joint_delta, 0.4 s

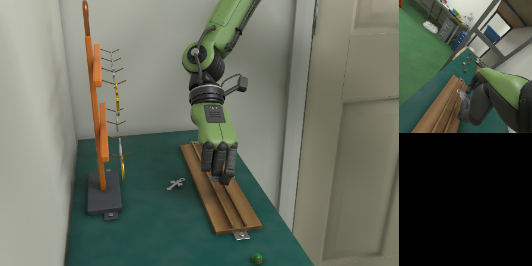R joints -52 89 74 36 55, 344 -544 48, 15 -3 -99, 78 62 10, 10, tips 18 29 106, 18 64 108, 6 44 64, -10 42 56. Torso joints 708. Camera 980 -296 438, -84 -37 -40, -41 91 0

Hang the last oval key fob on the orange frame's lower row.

R533467511386598490t499502500i501494497m500501499r500501500
